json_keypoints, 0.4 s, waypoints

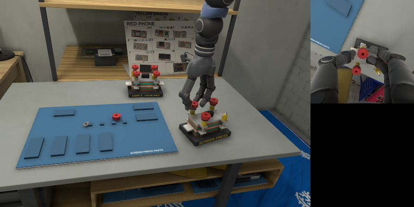R 611 -242 124, 0 0 -100, 6 -100 0, 35, tips 0 -29 177, 15 28 178, -15 28 178. Base. Camera 170 296 522, 66 -54 -52, -60 -80 7
{"arm": {"points": [610.8, -242.1, 243.9, 609.7, -214.9, 123.8, 613.1, -270.0, 124.0], "thumb": [0.0, -29.4, 176.7], "index": [15.2, 28.4, 177.9], "middle": [-15.2, 28.3, 177.6]}, "base": [0.0, 0.0, 0.000]}

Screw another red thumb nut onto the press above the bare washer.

{"arm": {"points": [608.2, -243.5, 244.5, 588.1, -225.2, 124.5, 629.7, -261.4, 124.6], "thumb": [0.0, -28.7, 176.6], "index": [15.2, 28.0, 177.7], "middle": [-15.2, 28.1, 177.7]}}
